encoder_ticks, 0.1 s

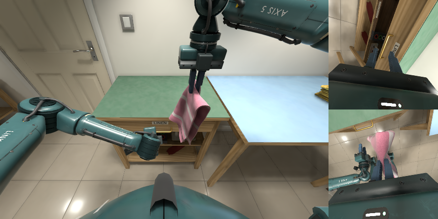R joints 115 29 -90 95 -67 100 68, 431 -96 400, -1 0 -100, 0 -100 0, 9. L joints 80 22 -112 118 29 -87 27, 440 57 122, 67 5 -74, 74 11 67, 32. Torso joints 327. Base. Head 0 41. Camera 113 0 592, 75 0 -66, 0 -100 0
3351,2380,1028,3128,1287,3187,2824,9,2960,2299,773,3394,2374,1059,2350,32,327,0,0,2048,2047,2518

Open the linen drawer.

3351,2380,1028,3128,1287,3186,2824,5,2945,2285,728,3352,2280,1092,2341,32,327,0,0,2048,2046,2518
